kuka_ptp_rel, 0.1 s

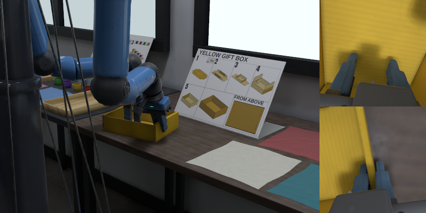R joints -20 -17 108 -8 -73 14, 393 -133 43, 35 -1 -94, 12 -99 6, 13. L joints -30 5 86 1 -91 -53, 415 18 28, 0 -2 -100, -99 -11 0, 50. Torso joints 756. Base. Camera -770 -973 553, 77 56 -29, 59 -81 1

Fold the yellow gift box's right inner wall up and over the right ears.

R: PTP_REL {A1 0.04, A2 0.03, A3 -0.06, A4 0.02, A5 0.02, A6 -0.04}
R: GRIP(8.0)
L: PTP_REL {A1 0.04, A2 1.06, A3 1.44, A4 0.42, A5 -2.23, A6 0.08}
L: GRIP(42.1)
